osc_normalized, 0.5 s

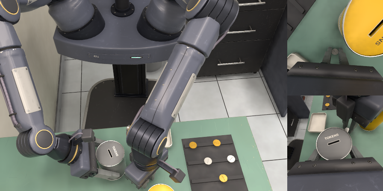R 568 14 42, -15 69 -70, 98 20 0, 73. L 604 109 12, 0 0 -100, 77 -64 0, 21. Camera 951 120 832, -61 -3 -79, -4 100 -1

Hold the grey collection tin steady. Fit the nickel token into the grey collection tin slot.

[0.000, 0.000, 0.000, 0.000, 0.000, 0.000, -0.24, 0.011, -0.015, 0.222, -0.031, -0.278, -0.246, 1.00]
